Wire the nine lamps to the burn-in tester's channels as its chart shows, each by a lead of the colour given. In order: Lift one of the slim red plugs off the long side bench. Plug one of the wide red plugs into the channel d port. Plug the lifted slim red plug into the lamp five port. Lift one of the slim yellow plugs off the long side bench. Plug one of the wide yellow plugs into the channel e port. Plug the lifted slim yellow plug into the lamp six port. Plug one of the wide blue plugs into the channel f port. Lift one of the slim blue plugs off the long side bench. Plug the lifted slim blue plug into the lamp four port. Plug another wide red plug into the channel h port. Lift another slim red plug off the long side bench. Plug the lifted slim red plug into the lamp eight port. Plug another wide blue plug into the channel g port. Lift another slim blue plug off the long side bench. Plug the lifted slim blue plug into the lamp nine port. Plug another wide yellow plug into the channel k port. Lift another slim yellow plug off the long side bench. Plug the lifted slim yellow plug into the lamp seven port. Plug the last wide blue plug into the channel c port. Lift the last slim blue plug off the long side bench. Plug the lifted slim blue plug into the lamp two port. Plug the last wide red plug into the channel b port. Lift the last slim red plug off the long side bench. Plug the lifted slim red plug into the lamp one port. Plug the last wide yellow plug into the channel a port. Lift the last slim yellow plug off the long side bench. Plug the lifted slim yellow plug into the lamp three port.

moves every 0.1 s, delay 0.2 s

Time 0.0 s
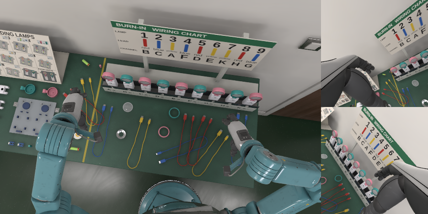C576 R563717273500600500487500599096t515488623i521606624m504606625e627706235 L445694290500600500513500401096t515512623i521394624m504394625e427696219

hold
Lm500502500
Li498500500m500519499
Li496500500m500544485
Li495500500m501555462
Lm502540457
Li498500500m502517469
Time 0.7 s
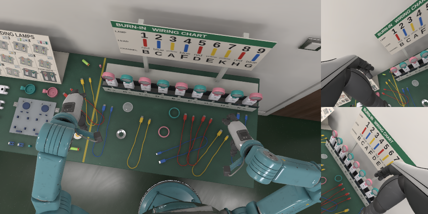C576 R563717273500600500487500599096t515488623i521606624m504606625e627706235 L445694290500600500513500401080t515512623i517394624m504439609e427696219

Lm501504487
Lm500501493
hold
Rm500498500 Lm500500497
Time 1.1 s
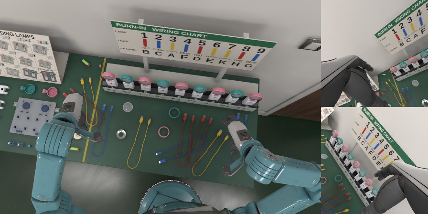C576 R563717273500600500487500599096t515488623i521606624m504606625e627706235 L445694290500600500513500401072t515512623i516395624m506456577e427696219

Ri498500500m500481499
Ri496500500m500456485
Ri495500500m501445462
Rm502459456
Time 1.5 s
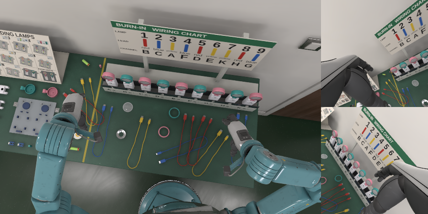C576 R563717273500600500487500599092t515488623i519605624m504583622e627706235 L445694290500600500513500401072t515512623i516394624m506456575e427696219

Ri498500500m502483469
hold
Rm500499494
Rm500500496
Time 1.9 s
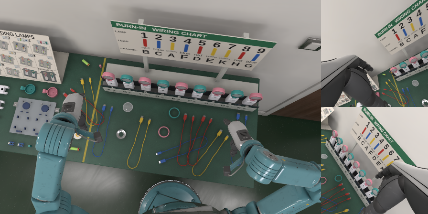C576 R563717273500600500487500599072t515488623i516605624m506544579e627706235 L445694290500600500513500401072t515512623i516394624m506456575e427696219

R500504502500502501500
R501510505501504502500
R502521511503509505500
R502532517504514508500
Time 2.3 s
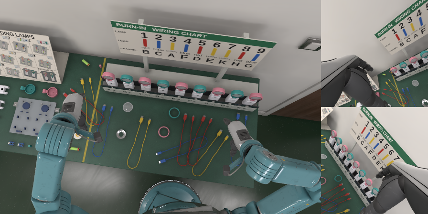C576 R563719274499600500490499600072t515488623i516605624m506544575e628707235 L445694290500600500513500401072t515512623i516394624m506456575e427696219

R503542522505518510500
R503547525506520511500
R503549525506521511500e509518505
R503550525506522512500e506516506
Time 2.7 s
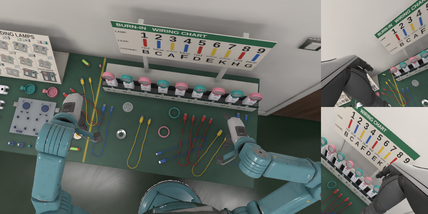C576 R563736283486599510516492598072t515488623i516606624m506544575e633715237 L445694290500600500513500401072t515512623i516394624m506456575e427696219

R503550525506522512500
R502549525506521512500
R502550525506521511500
R502550525506522511500
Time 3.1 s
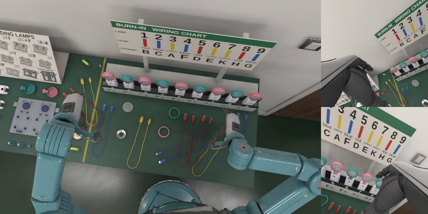C576 R564757295475594524547490588072t515488623i516606624m506544575e635722241 L445694290500600500513500401072t515512623i516394624m506456575e427696219

R502550525506522512500e490517521
R502550525507521512500e486518522
R502548524506521511500
R501545523506520510500
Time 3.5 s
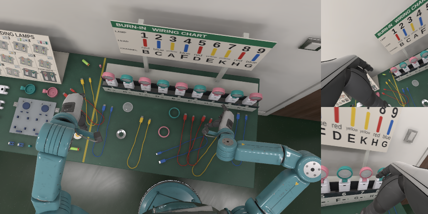C576 R565778306470586541574493567072t515488623i516606624m506544575e630730251 L445694290500600500513500401072t515512623i516394624m506456575e427696219

R501536518505516508500
R501524512503511506500
R500512506502506504500
R500504502
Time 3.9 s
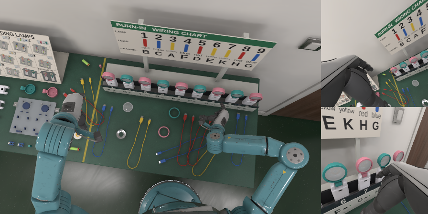C576 R565793314471580553587499549072t515488623i516606624m506544575e625738257 L445694290500600500513500401072t515512623i516394624m506456575e427696219

hold
hold
B499501500
B491507498
B480516494
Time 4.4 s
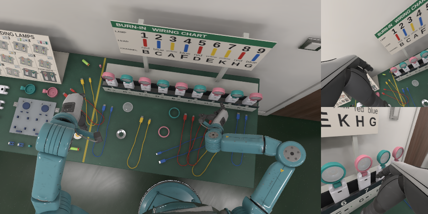C576 R565794315471579555589500546072t515488623i516606624m506544575e623740259 L445694290500600500513500401072t515512623i516394624m506456575e427696219

B471523491
B469524492
B476519494
B489509497
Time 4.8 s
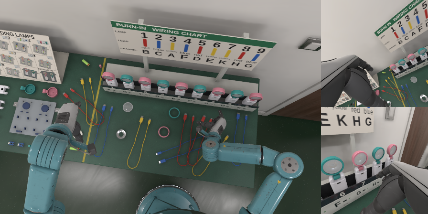C576 R561794301472578555590500544072t515488623i516606624m506544575e618740244 L440693279500600500511500401072t515512623i516394624m506456575e420696209

hold
hold
hold
hold
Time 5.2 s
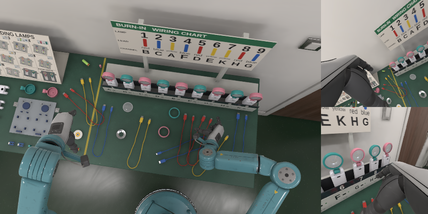C576 R560795298473579555590500544072t515488623i516606624m506544575e616740240 L439694277500600500510500401072t515512623i516394624m506456575e418696206

hold
hold
R498505506500503500500
R494511513500506500500
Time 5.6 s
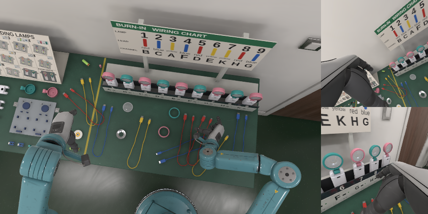C576 R560794299473579555590500544072t515488623i516606624m506544575e617740241 L439694277500600500510500401072t515512623i516394624m506456575e419696206

R489521525499511500500
R486529535499517500500t500503501i500498501
R483535534499521499500t500508501i500492501e448530526
R482539525499523499500t500511501i500489501e449548520
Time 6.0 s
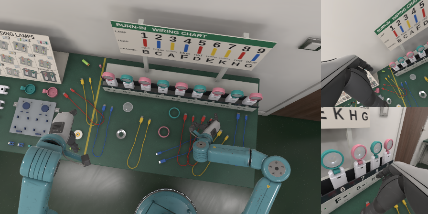C576 R557801307480579558595501532072t515488623i516605624m506544575e610743246 L439694277500600500510500401072t515512623i516394624m506456575e419696206

R483542508499524500500t500512500i500488500e456567509
R486545492499524500500t500510497i500487491e461575497
R491542486500520500500t500511491i500486485e467566489
R494537486500515499500t500513483i500489484e474550486
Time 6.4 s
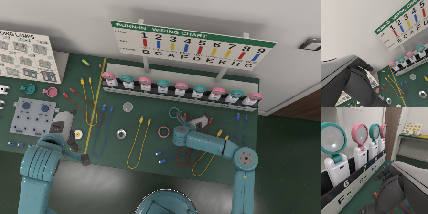C576 R551818314500581559600501499052t515501624i516591625m506544575e589762254 L439694277500600500510500401072t515512623i516394624m506456575e419696206

R497526491500509499500i501490491e484530490
R499516496t500510491i501490497e493514494
Rt501510496i501493499
R500502499t502510499i501495500
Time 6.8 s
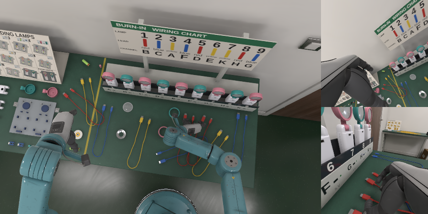C576 R549831310512581557598500480029t516516608i516575608m506544575e578784250 L439694277500600500510500401072t515512623i516394624m506456575e419696206

Rt501504499i501498499
Rt500503498i501492497m500500497
Rt500498500i500497500m500500499
Rt500502501
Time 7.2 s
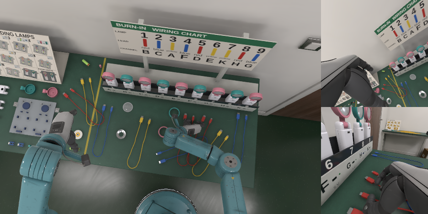C576 R549832309512581558598500480015t517525606i518567607m506544574e577785249 L439694277500600500510500401072t515512623i516394624m506456575e419696206

R500499501t500501500i500499500
Rt501509497i502492496m500500498
Rt500501500i500500501m500500501
Rt500500501i499503502
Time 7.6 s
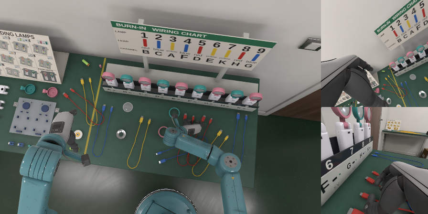C576 R549832310512581558598500480012t517527606i518564607m506544573e577785249 L439694277500600500510500401072t515512623i516394624m506456575e419696206

hold
hold
R500504503
R501508506
